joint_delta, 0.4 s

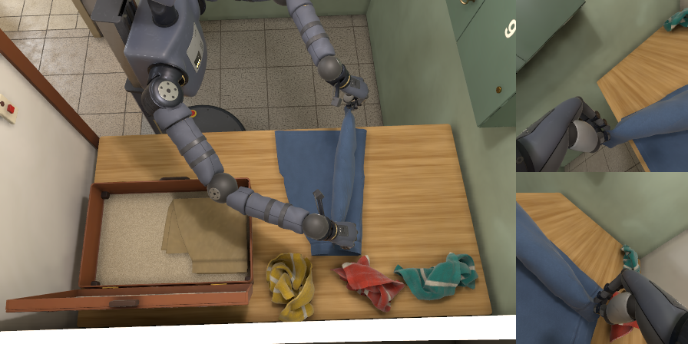R joints 56 44 -19 50 57 -71 -26, 673 -512 97, 0 0 -100, 99 16 0, 0, tips 15 38 125, 22 52 126, 7 55 127, -12 47 122, -27 48 110. L joints 101 -4 -103 58 71 -72 76, 667 -81 189, 0 0 -100, -99 -13 0, 0, tips 15 -39 125, 22 -53 126, 4 -50 125, -12 -47 122, -28 -49 109. Torso joints 651. Base. Camera 471 -814 1402, -7 35 -94, 99 14 -2

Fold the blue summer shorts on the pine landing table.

R465512518523517522494499t507546472i496472485m498484491r500500500l500500500 L459524555621395431589500t507455472i496529485m502513492r500500500l500500500 B500500500
